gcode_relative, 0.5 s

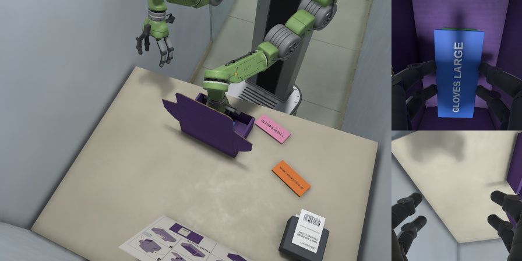R 552 -210 228, 36 0 -93, 0 100 0, 90, tips 18 -53 147, 18 53 147, -18 52 147, -18 -53 147. L 567 91 68, 0 0 -100, 99 12 0, 52, tips 19 35 146, 18 -33 146, -18 -34 146, -18 34 146. Base. Camera 1018 436 1080, -32 -34 -88, -62 78 -7

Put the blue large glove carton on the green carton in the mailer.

T1 G91 G1 X0.0 Y0.0 Z0.0 A0.0 B0.0 C0.0 S90.3
T2 G91 G1 X0.0 Y-0.3 Z-35.3 A0.0 B0.0 C0.0 S37.3
